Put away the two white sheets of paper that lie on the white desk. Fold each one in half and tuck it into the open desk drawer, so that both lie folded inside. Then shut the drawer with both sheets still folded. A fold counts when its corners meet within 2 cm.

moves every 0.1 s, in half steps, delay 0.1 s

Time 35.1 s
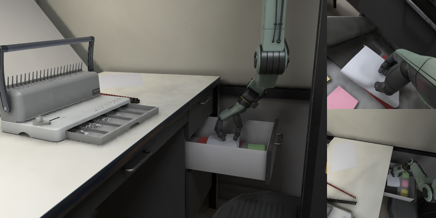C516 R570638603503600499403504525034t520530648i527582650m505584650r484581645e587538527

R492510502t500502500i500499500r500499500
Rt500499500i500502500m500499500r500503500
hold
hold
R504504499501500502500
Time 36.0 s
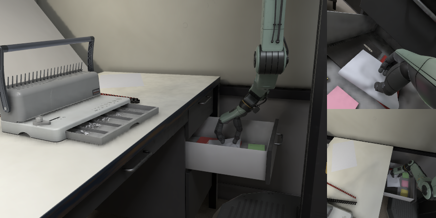C516 R571641603499600501403499525034t520530648i527583650m505583650r484583645e588538529

R513512496501500504500
R514512498501500504500
R511512496501500504500
R510512497
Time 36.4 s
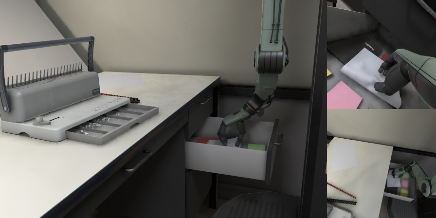C516 R574644602495600502403495525034t520530648i527583650m505583650r484583645e588538532

R506512498t499499501
R504514499
R502512499
R500508500
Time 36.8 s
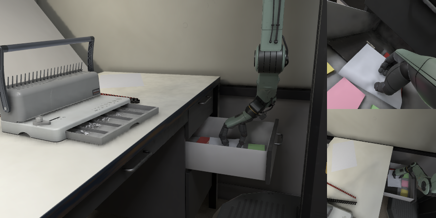C516 R575647602495600502403495525034t519529649i527583650m505583650r484583645e589538534

hold
hold
hold
R498500501501502510500t500498500i500501500m500501500r500501500
R498496501504504518500t500494500i500505500m500505500r500505500
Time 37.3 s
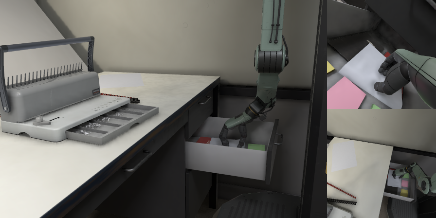C516 R575647602494600502403494525035t519529649i527583650m505583650r484584645e589538534

R497498503504504513500t500491499i500508500m500508500r500508500
R494500502501504504500t500487499i500510500m500511500r500510500
R492502502497504497500t500484499i500511500m500511500r500511500
R490502503496504489500t501483499i500511500m500511500r500511500
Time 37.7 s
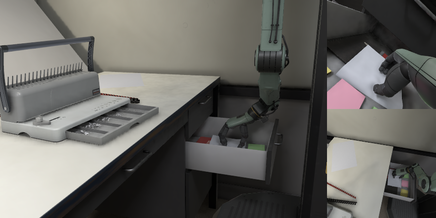C516 R574646602488599504405487528055t519518648i527592650m505592650r484593645e590538535

R490500503493502479500t501482499i500511500m500511500r500511500
R490498501491502473500t500487499i500511500m500511500r500511500
R492492502492500469500t500495501i500510500m500510500r500510500
R496490501492500469500t500501501m500509500
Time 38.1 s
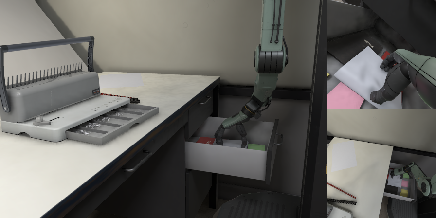C516 R573646603505600498405505530087t520499647i527606650m505604649r484607646e588538530

R498492501493500471500t500503501i500504500m500507500
R500494500493500477500m500505500
R504498499496500487500i500502500
R506502498t500501500
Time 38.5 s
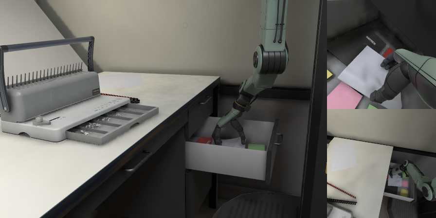C516 R573643603523597493407525529092t519501648i527612650m505612649r484611646e588538528

R507504496500500500500i500499500m500501501
R509504495501500502500m500500501
R511504494501500504500i500498500m500499501
R511506496502500508500m500498501
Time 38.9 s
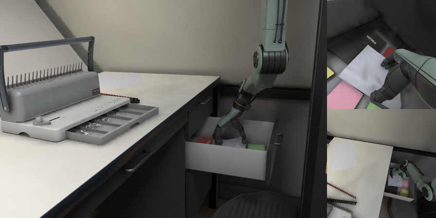C516 R575643603522597494407523529092t519501648i527612650m505614650r484611646e588538527

R511508496504500513500i500499500m500498500
R513510496504500520500m500498500
R513512496506500523500m500498500
R510510497507500527500
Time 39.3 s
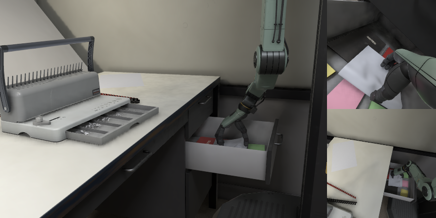C516 R577645602510599497405510530091t519501648i527611650m505612650r484611645e588538529

R506502498507500523500
R504496499505500515500
R502498499502500508500
R500500500
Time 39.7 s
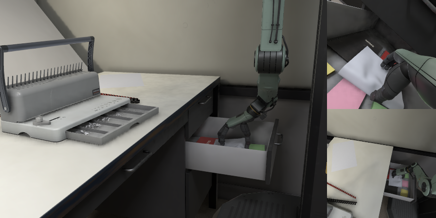C516 R577645602494600502405494530090t519501648i527611650m505611650r484611645e589538532

hold
hold
hold
hold
R498500501496500487500
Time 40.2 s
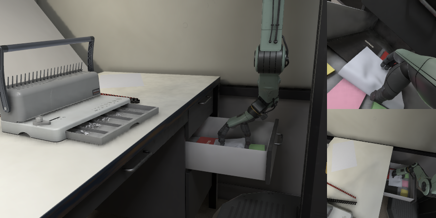C516 R577645602494600502405494530090t519501648i527611650m505611650r484611645e589538532

R494500502492500475500
R492498502492500475500
R494494502496500480500t500499500i500501500m500501499r500501500
R494496502498500488500t500495500i500505500m500505500r500505500
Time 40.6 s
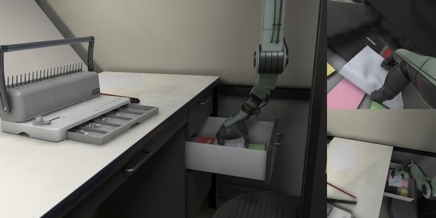C516 R577645602512599497405512529090t519501648i527611650m505611650r484611646e587538528

R494500500t500492500i500508500m500509500r500508500
R494500502t500492500i500508500m500512500r500509500
R494500502t500495500m500511500
R494502502499500503500m500509499
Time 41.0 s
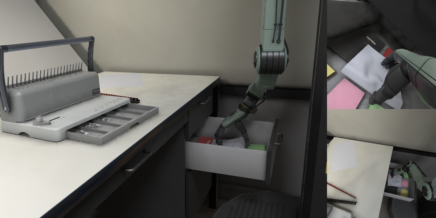C516 R575644602513599497405514529109t519492648i528620650m505621650r484621646e587538528

R494504502499500504500
R498506501502500508500m500503500
R499506498504500511500
R501504497504500518500m500499501
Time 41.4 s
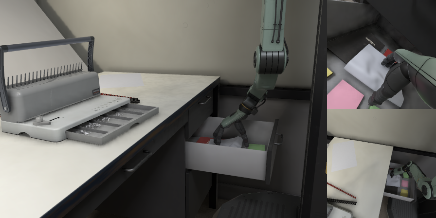C516 R575645602507600498405507530112t519492648i527620650m505626649r484622646e588538529

R504500499506500519500m500497500
R504500501504500513500m500496500
hold
Rm500498500
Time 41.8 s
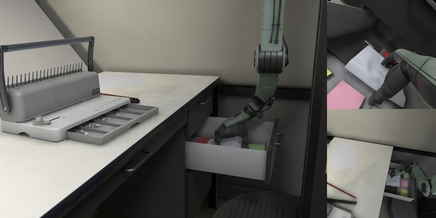C516 R575645603497600501405497530110t519492649i527620650m505622650r484622646e588538531

hold
hold
R497502499501502504500t500504500i500496500m500496500r500497500
R496506499502504508500t500508500i500493500m500493500r500494500
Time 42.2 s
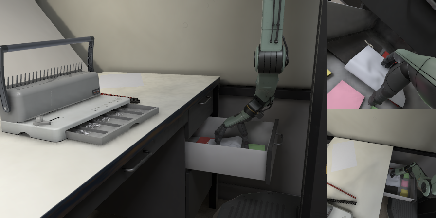C516 R574646602496600501405496530108t519493649i527619650m505620649r484621646e588538531

R496506499503504510500t500510500i500490500m500490500r500490500
R496504501503502510500t500511500i500490500m500489500r500489500
R500504500502500506500t500511500i500490500m500489500r500489500
R502502499501500504500t500506500i500495500m500495500r500490500
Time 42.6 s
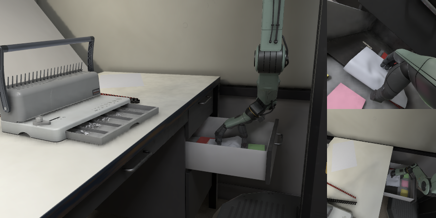C516 R574647603490599503406489532082t519506649i527607650m505607649r484608646e589538533

R502502499501500504500t500505500i500495500m500495500r500495500
R506500498t500502500i500499500m500499500r500495500
R508500498t500506500i500497500m500498500r500496500
R506500498501500502500t500508500i500496500m500498500r500495500
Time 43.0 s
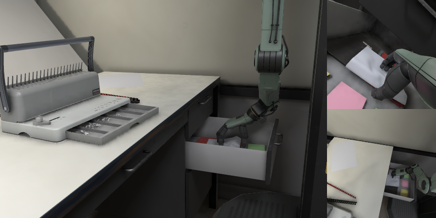C516 R574647602488599504406487532073t520511649i527603650m505604649r484601646e589538534

R506500498i500495500m500497500
R506500498501500502500t500505500i500495500m500496500r500496500
R506500498m500496500r500496500
R506500498501500502500t500501500m500496500r500496500
